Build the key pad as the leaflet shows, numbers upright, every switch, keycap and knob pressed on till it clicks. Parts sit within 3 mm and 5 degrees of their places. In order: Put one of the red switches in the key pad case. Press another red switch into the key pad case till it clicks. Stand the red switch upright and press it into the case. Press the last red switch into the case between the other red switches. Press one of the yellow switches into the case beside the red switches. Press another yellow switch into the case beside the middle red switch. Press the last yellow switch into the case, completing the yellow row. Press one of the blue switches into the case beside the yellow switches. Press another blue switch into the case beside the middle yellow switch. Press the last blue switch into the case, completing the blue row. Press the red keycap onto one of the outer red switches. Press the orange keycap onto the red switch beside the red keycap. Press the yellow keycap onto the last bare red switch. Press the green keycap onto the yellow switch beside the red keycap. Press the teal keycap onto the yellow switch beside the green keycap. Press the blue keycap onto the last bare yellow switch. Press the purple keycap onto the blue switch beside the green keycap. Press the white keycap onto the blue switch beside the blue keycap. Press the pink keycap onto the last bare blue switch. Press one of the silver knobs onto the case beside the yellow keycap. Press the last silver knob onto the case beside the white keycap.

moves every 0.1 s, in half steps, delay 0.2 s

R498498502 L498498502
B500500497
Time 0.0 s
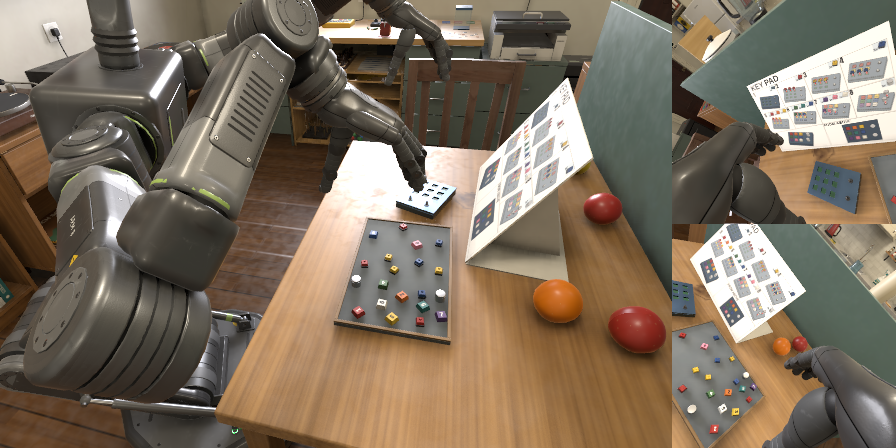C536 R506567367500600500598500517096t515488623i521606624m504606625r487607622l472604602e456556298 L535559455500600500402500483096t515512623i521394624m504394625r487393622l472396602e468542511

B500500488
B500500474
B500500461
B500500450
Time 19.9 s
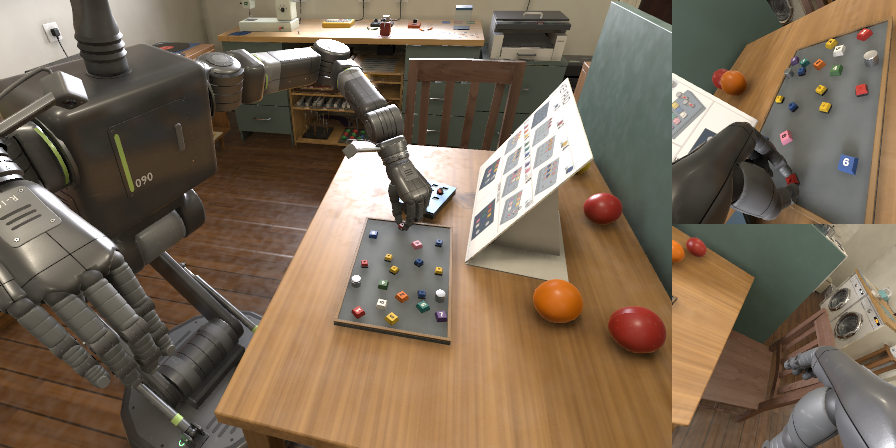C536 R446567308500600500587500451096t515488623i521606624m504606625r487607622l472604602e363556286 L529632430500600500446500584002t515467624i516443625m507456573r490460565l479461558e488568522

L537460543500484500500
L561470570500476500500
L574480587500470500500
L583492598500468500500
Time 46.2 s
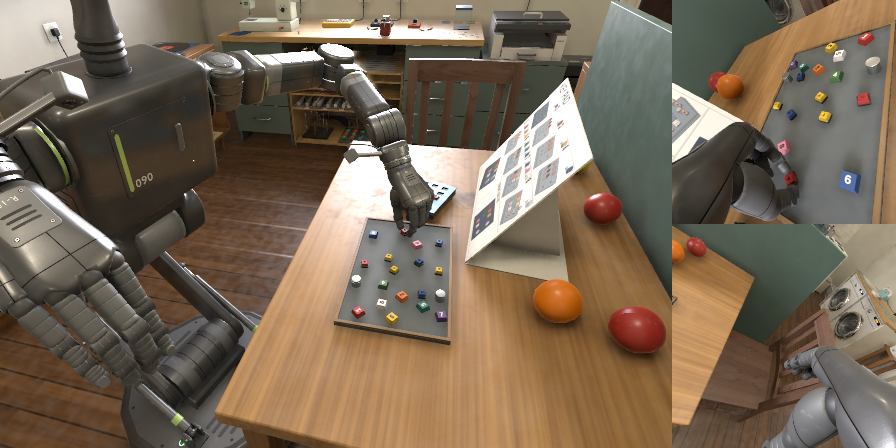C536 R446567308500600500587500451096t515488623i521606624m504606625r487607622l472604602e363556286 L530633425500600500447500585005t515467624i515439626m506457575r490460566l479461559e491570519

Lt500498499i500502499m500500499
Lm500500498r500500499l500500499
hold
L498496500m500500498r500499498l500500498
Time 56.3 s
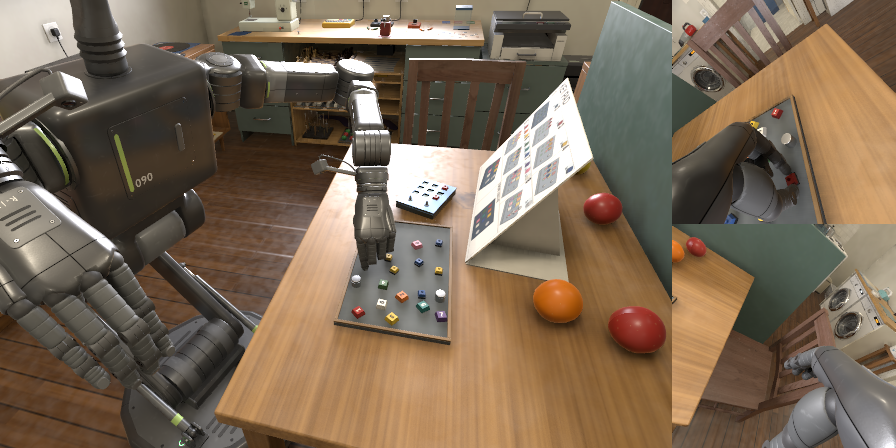C536 R446567307500600500587500451096t515488623i521606624m504606625r487607622l472604602e363556286 L506633400500600500501500600004t515467624i516441626m506456574r491459566l478461559e502576501

Lt500499500i500503499
Lm500500499r500500499l501500499
L498498502
L498494502m500500498r500500498l501500498
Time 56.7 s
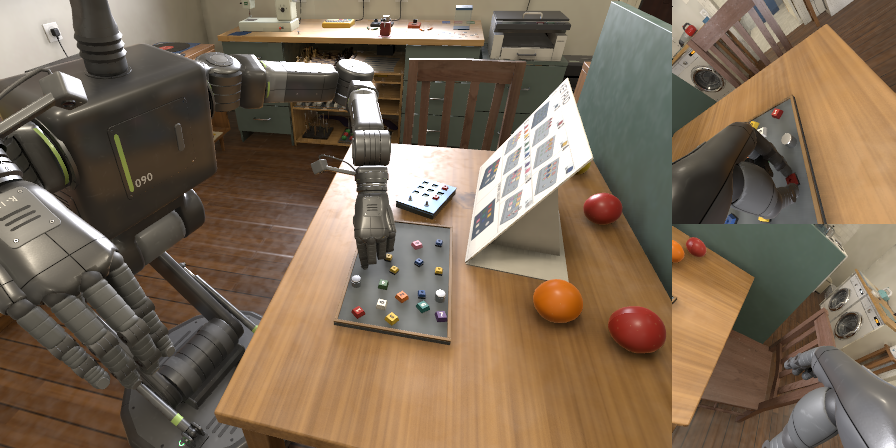C536 R445567307500600500587500451096t515488623i521606624m504606625r487607622l472604602e363556286 L506632400500600500501500600003t515467625i516443626m506456574r491459566l478461559e502575501

L500484502
L502470504500496500500
L518460521500488500500
L540460549500476500500
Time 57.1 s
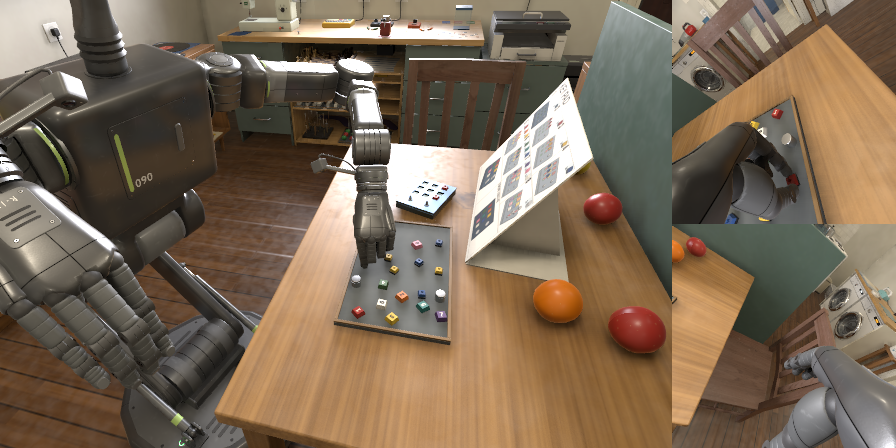C536 R446567307500600500587500451096t515488623i521606624m504606625r487607622l472604602e363556286 L506631400500600500501500600003t515467625i516443626m506456572r491459564l479461558e502575501

L564470580500464500500
L579480601500456500500e451470578
L590488612500452500500e445470578
L592492614500450500500
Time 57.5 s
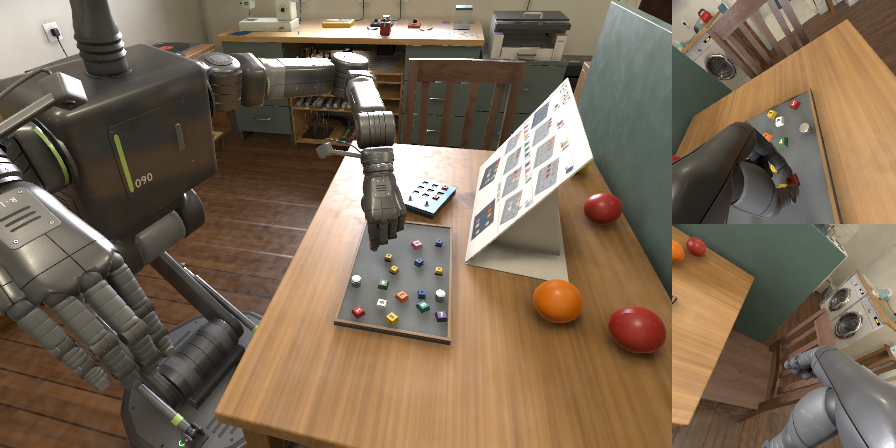C536 R445567307500600500587500451096t515488623i521606624m504606625r487607622l472604602e363556286 L515625410500600500484500599003t515467625i516443626m506456572r491459564l479461557e496570512

L594494616500450500500
L592496614500450500500
L592496614500452500500
L592500614500452500500
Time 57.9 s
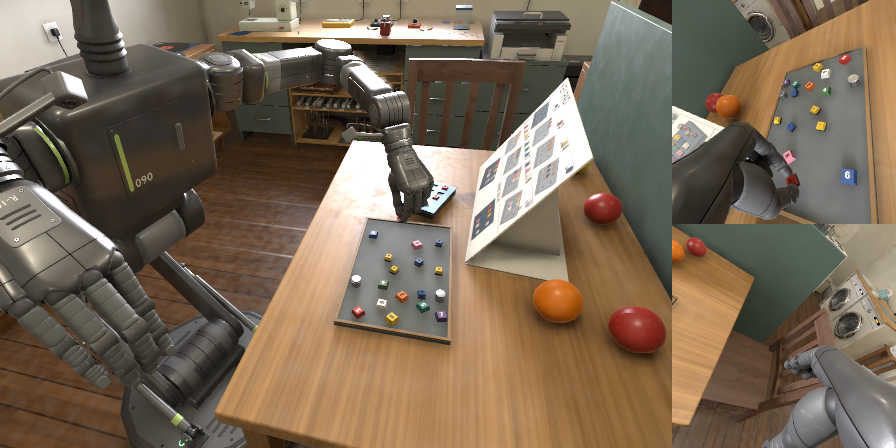C536 R445567308500600500587500451096t515488623i521606624m504606625r487607622l472604602e363556286 L533623432500600500453500588003t515467625i516443626m506456572r491459564l479461557e486566524

L588500608502454500500
L581502599502456500500
L561508576502466498500
L537520547500478498500
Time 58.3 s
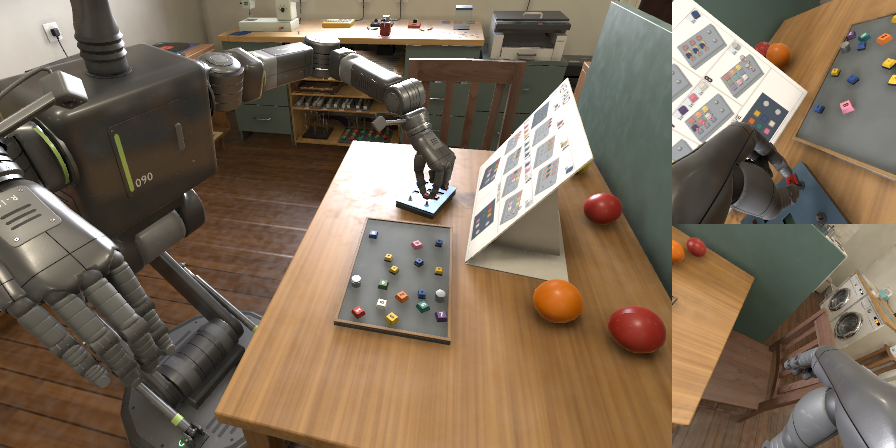C536 R445566308500600500587500451096t515488623i521606624m504606625r487607622l472604602e363556286 L550624453500600500428500569003t515467625i516443626m506456572r491459564l479461557e482564528

L516522521
hold
hold
hold
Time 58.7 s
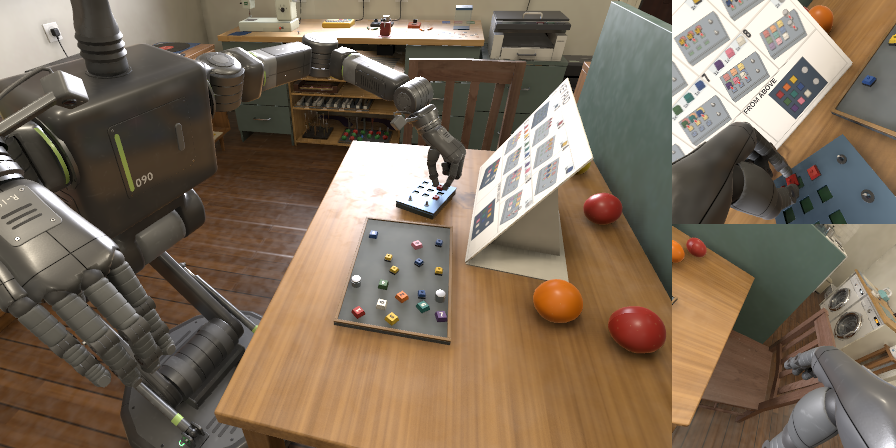C536 R446566308500600500587500451096t515488623i521606624m504606625r487607622l472604602e363556286 L557627461500600499419500559003t515467625i516443626m506456572r491459564l479461557e481565528

L500498498500494500500
L502498498500492500500
L500502498500492500500
L498508498
